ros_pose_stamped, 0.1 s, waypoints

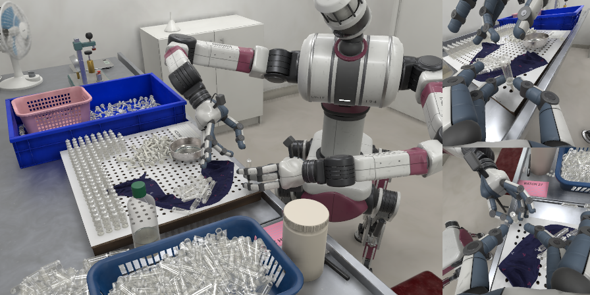R 677 -262 146, 27 67 -70, 88 -46 -10, 27, tips 0 -23 145, 23 102 129, 0 21 147, -23 98 133. L 678 -208 76, -11 -96 -24, -96 16 -21, 11, tips 0 3 141, 23 -62 147, 0 -25 148, -23 -40 147. Camera 1611 30 676, -83 -29 -48, -31 95 -4
right_pose: {position: {x: 0.6766, y: -0.2619, z: 0.1458}, orientation: {x: -0.798, y: -0.461, z: -0.307, w: 0.240}}
right_gripper: {position: 0.0267}
right_thumb: {thumb_x: 0.0000, thumb_y: -0.0231, thumb_z: 0.1449}
right_index: {index_x: 0.0230, index_y: 0.1021, index_z: 0.1292}
right_middle: {middle_x: 0.0000, middle_y: 0.0213, middle_z: 0.1466}
right_ring: {ring_x: -0.0230, ring_y: 0.0979, ring_z: 0.1332}
left_pose: {position: {x: 0.6779, y: -0.2081, z: 0.0757}, orientation: {x: 0.459, y: -0.641, z: 0.458, w: 0.411}}
left_gripper: {position: 0.0110}
left_thumb: {thumb_x: 0.0000, thumb_y: 0.0033, thumb_z: 0.1411}
left_index: {index_x: 0.0230, index_y: -0.0621, index_z: 0.1468}
left_middle: {middle_x: 0.0000, middle_y: -0.0254, middle_z: 0.1480}
left_ring: {ring_x: -0.0230, ring_y: -0.0404, ring_z: 0.1469}

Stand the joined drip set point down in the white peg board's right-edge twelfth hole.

right_pose: {position: {x: 0.6793, y: -0.2635, z: 0.1559}, orientation: {x: -0.849, y: -0.444, z: -0.226, w: 0.178}}
right_gripper: {position: 0.0268}
right_thumb: {thumb_x: 0.0000, thumb_y: -0.0229, thumb_z: 0.1449}
right_index: {index_x: 0.0230, index_y: 0.1022, index_z: 0.1291}
right_middle: {middle_x: 0.0000, middle_y: 0.0214, middle_z: 0.1466}
right_ring: {ring_x: -0.0230, ring_y: 0.1025, ring_z: 0.1286}
left_pose: {position: {x: 0.6820, y: -0.2138, z: 0.0757}, orientation: {x: 0.455, y: -0.650, z: 0.459, w: 0.399}}
left_gripper: {position: 0.0000}
left_thumb: {thumb_x: 0.0000, thumb_y: 0.0010, thumb_z: 0.1396}
left_index: {index_x: 0.0230, index_y: -0.0621, index_z: 0.1469}
left_middle: {middle_x: 0.0000, middle_y: -0.0190, middle_z: 0.1464}
left_ring: {ring_x: -0.0230, ring_y: -0.0407, ring_z: 0.1470}
